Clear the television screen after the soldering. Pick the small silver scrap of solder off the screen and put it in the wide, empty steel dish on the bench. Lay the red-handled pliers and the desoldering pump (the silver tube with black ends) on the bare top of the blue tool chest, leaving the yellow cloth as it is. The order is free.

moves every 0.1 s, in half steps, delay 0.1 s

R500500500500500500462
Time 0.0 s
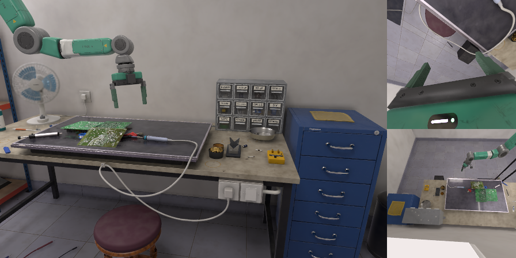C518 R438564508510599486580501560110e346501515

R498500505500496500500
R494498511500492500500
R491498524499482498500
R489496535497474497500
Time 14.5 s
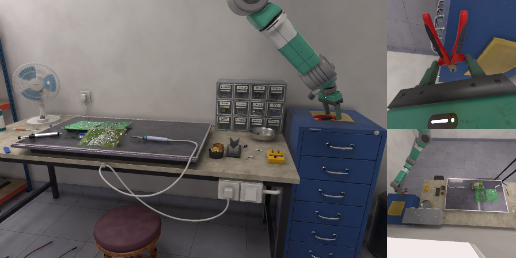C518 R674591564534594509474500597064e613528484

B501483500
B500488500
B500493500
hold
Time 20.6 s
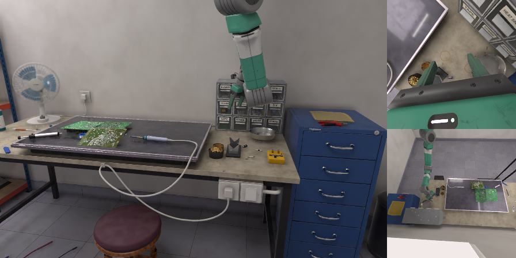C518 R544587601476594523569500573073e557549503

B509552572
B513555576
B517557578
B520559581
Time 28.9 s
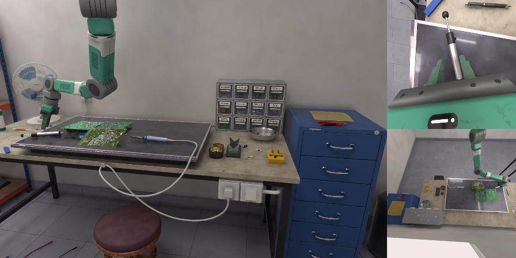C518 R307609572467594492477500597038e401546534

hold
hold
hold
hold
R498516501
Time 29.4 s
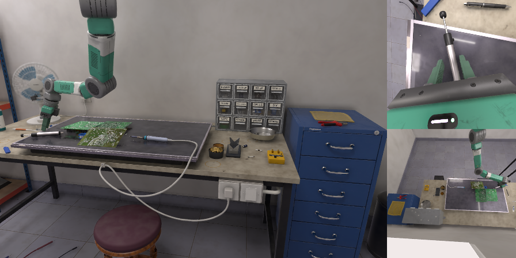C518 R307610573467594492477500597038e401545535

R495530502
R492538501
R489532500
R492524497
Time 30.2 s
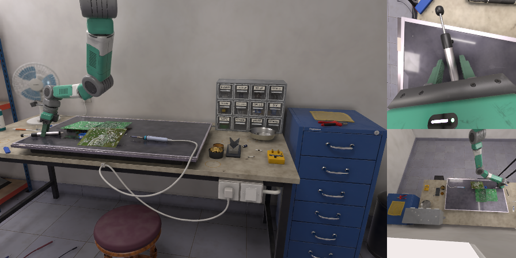C518 R304618573467594492477500597038e397544535

hold
R500500500500500500462
hold
hold
hold
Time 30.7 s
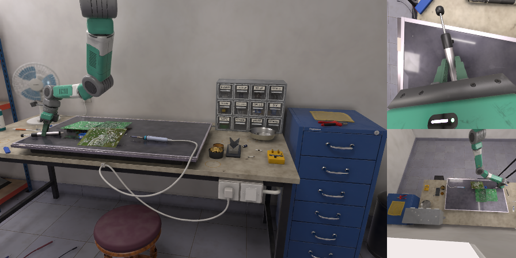C518 R305618573467594492477500597019e397544535

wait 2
R500498500
R500486500
R500468500
R500442500
R502422499500504500500
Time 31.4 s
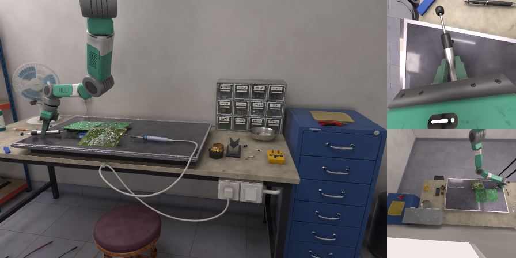C518 R305615573467594492477500597018e398544535

R511410495500512500500
R524412485499520498500e531516482
R544426472499526498500
R562448462499526498500
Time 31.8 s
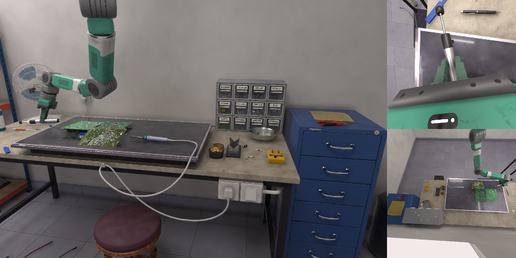C518 R308596571466594496486499599018e405548531

R571472453499524498500
R570488456499520498500
R556498464499514498500
R539502474499510498500
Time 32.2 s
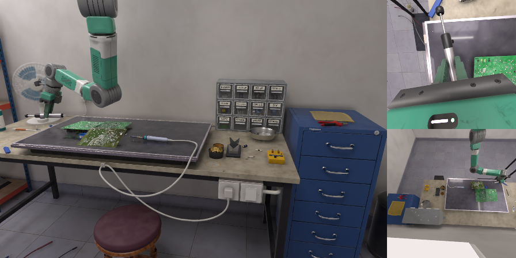C518 R321591562466594501502500600018e412555514

R517502488
hold
hold
hold
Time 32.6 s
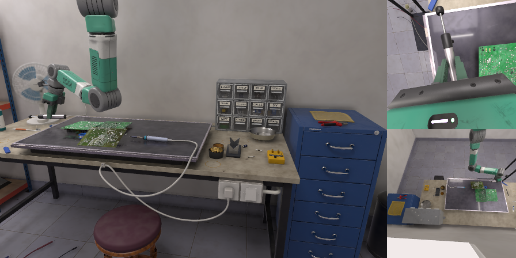C518 R324591560467594502505500600018e412556510

hold
R501500502 B499499498
B496498493
B491497486
B486495479
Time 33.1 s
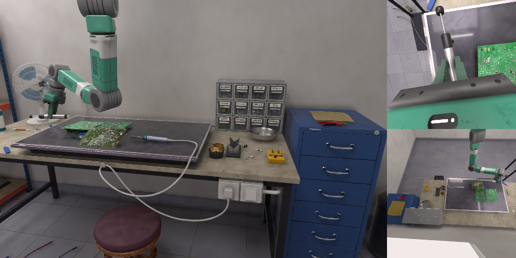C518 R326591561467594502506500600018e415556510

B481492471
B475490464
B470488457
B466485450
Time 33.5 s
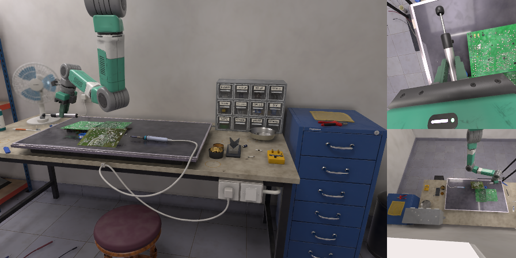C518 R342591568467594505515500599018e427556509

B462481444
B458477439
B454472434
B452467429
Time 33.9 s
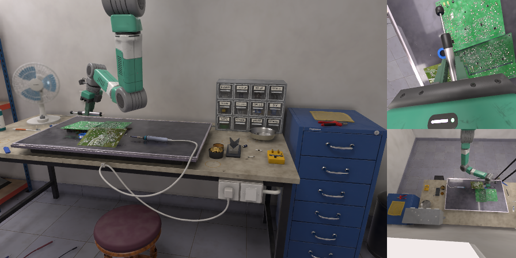C518 R375591579468594510531500595018e449556507

B450463426
B449458422
B450453420
B451448417
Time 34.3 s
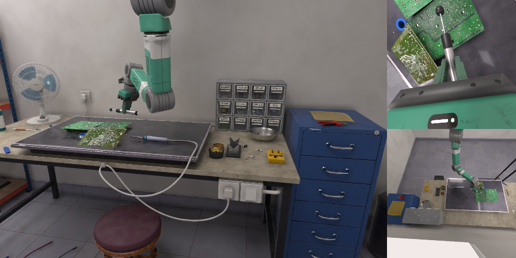C518 R423591588472594517552500586018e481556502

B452443415
B455440415
B459437415
B464436416
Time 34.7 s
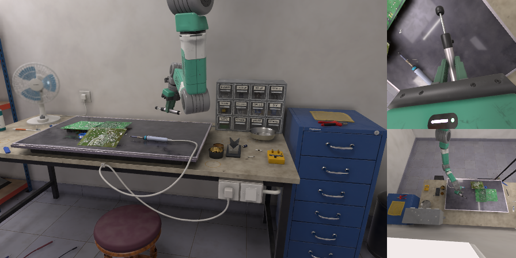C518 R474591593476594523569500572018e508556498

B469436417
B474436419
B479437422
B484440425
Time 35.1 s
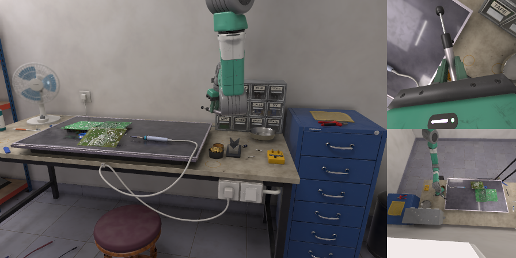C518 R540591591483594529586500551018e550556489

B489444429
B492448432
B495453438
B498458444
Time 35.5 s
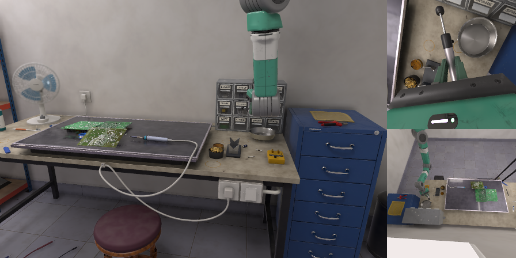C518 R588591584489594531595500532018e576556483

B500463450
B501469456
B502474463
B502479470
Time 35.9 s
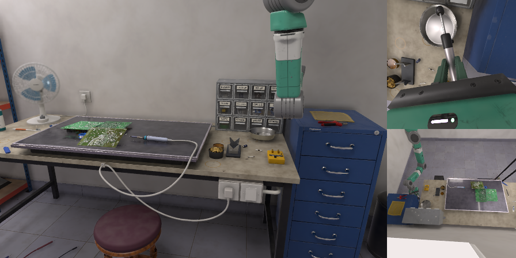C518 R619591576494594533598500518018e591556479

B502485477
B501490485
B501495492
hold
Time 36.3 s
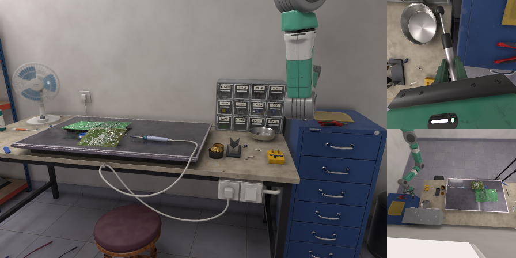C518 R631591572496594533599500512018e596556477

hold
hold
hold
R502500504
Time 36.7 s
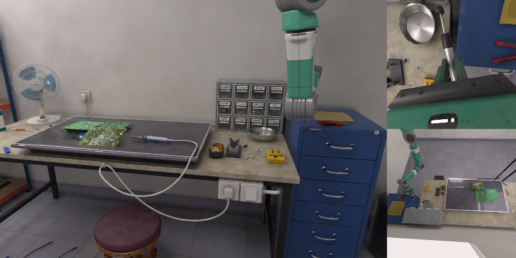C518 R631591572496594533599500512018e596556477

R511500515500504500500
R524498531500510500500
R543498558502516499500
R557498575503522501500
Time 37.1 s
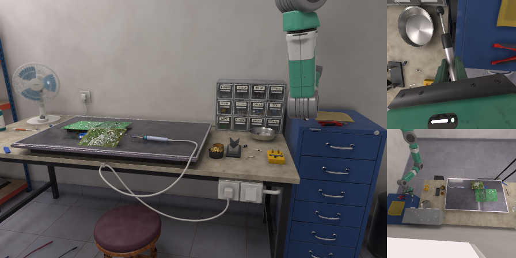C518 R634591576498594533600500507018e604554481

R565498587503524501500
R566498585504526500500
R551512567504524498500
R535528544502520499500
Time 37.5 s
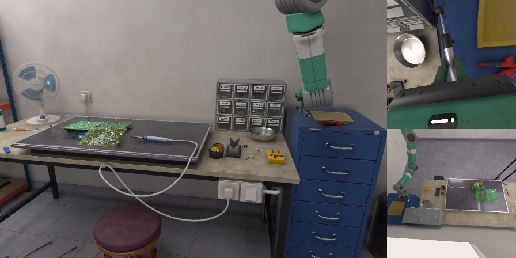C518 R647591593503594534600500490018e617546492

R516542521
R506546508502506499500
R500540500
R499528498
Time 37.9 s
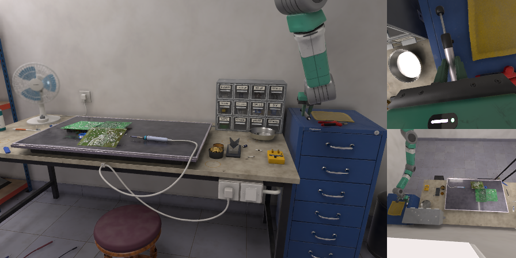C518 R650600597506594534599500483018e618545495

R502512499500500500500
hold
hold
R500502500500500500514
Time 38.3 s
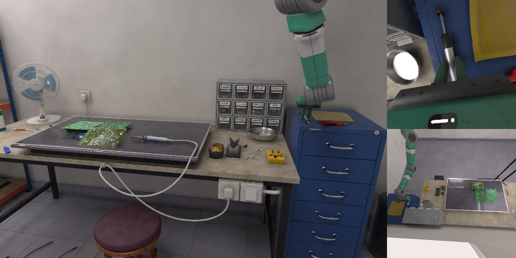C518 R650602597506594534599500483018e618545495

hold
R500500500
hold
R499498498
R499484494
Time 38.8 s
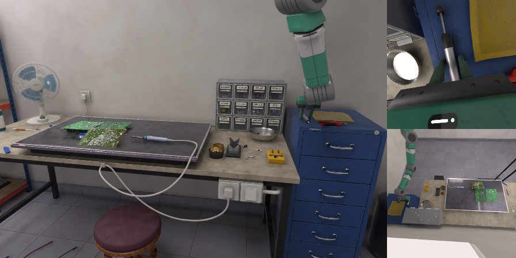C518 R650602597506594534599500483032e618545495

R497468488
R489448481498508501500
R476436476496516502500e490510483
R454442474496524502500
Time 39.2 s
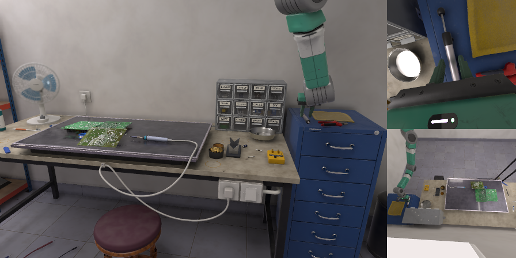C518 R649594594507594534598500480032e616547492

R431460478494528501500
R404482485494530501500
R393494490495530502500
R394500492495528502500
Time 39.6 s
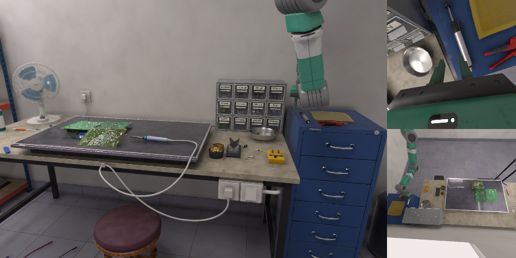C518 R634587590512595529592500461032e608550491

R403500493495524502500
R426500495496518502500
R453500497498512501500
R477502497498506501500
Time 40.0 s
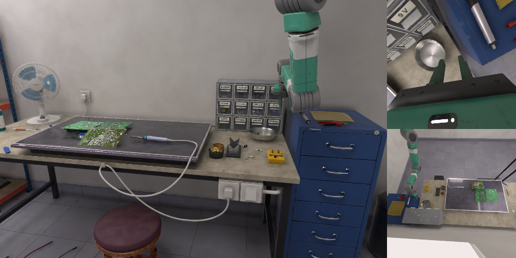C518 R617587589515596524585500448032e602552491

hold
R498500501
hold
hold
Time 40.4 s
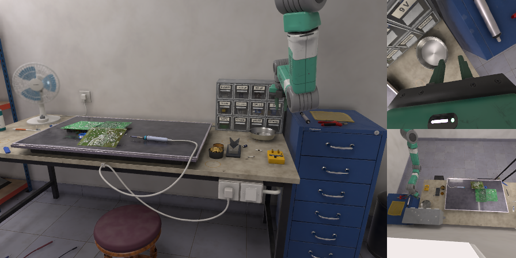C518 R615587589515596523584500446032e602552491

hold
B500501501
B499504506
B497511516
B496520529
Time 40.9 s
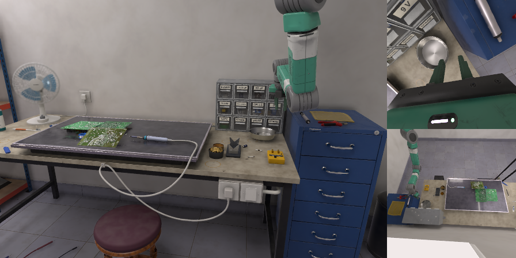C518 R613587589515596524585500447032e599551492

B496528541
B496536551
B496543561
B496549568
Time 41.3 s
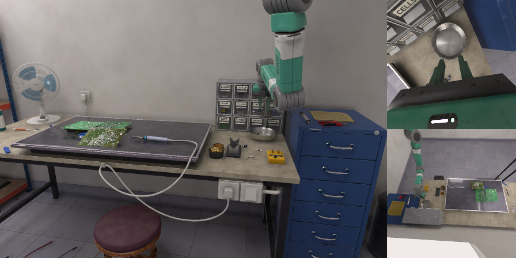C518 R584587595512596525591500458032e581551497

B499553573
B502556577
B505557580
B509557580
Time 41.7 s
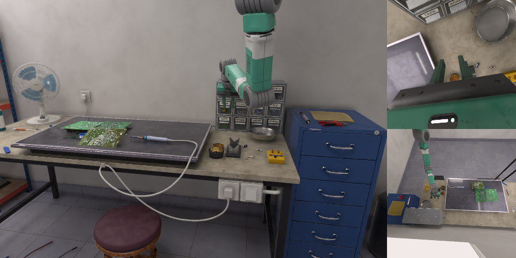C518 R533587599506596527598500479032e551551504

R503500501 B512555578
B514551574
B516545568
B516539560
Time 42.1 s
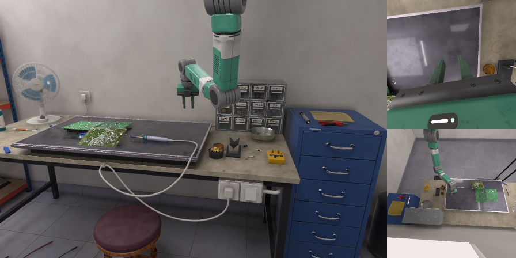C518 R487587597500596528600500499032e529551508

B515533552
B513525541
B510518530
B506510518
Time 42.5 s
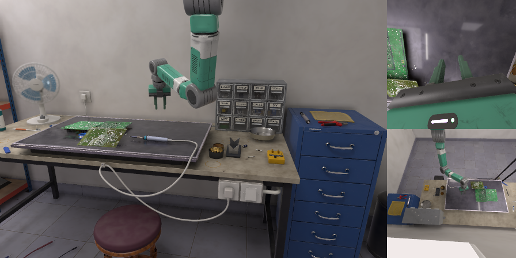C518 R453587593496596528599500515032e508551511

hold
hold
hold
hold
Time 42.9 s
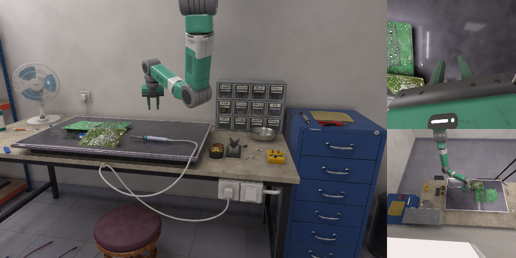C518 R447587592495596527598500518032e504551511

hold
R482502495497504499486
R463504490493508499500
R432508484488514499500
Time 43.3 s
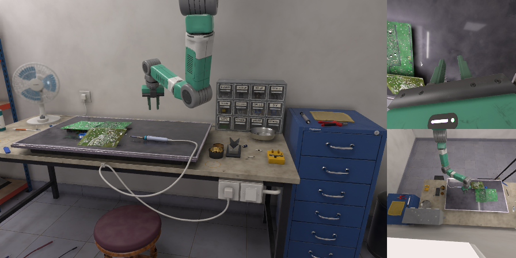C518 R446587591495596527598500517020e504551512

R411510476486520498500
R390512470482524499500
R388512469480524500500
R398520473478524501500
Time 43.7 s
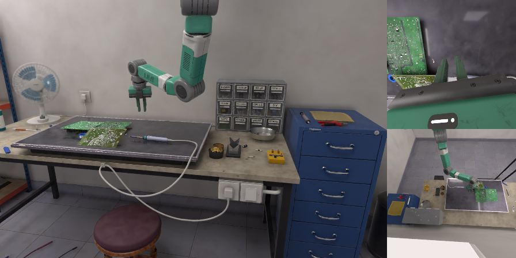C518 R426590586500599516600499503018e491544525

R410534474479524503500
R439560481482520504500
R468580488484516503500
R489580496
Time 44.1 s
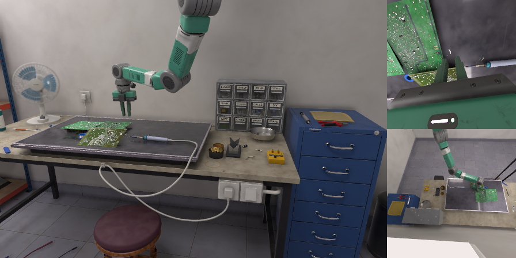C518 R411599582501600503599499487018e479537530

R497566499
R500546500501500502500
R502530499
R501514502
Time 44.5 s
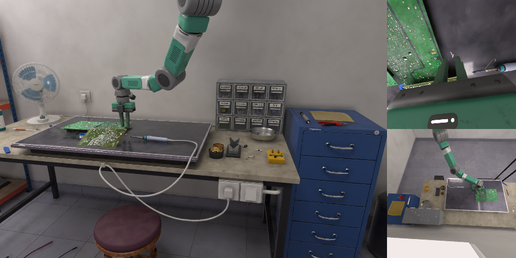C518 R410611582500600500599499485018e477536530

hold
hold
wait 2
R504510498500494500500
R504522498500490500500
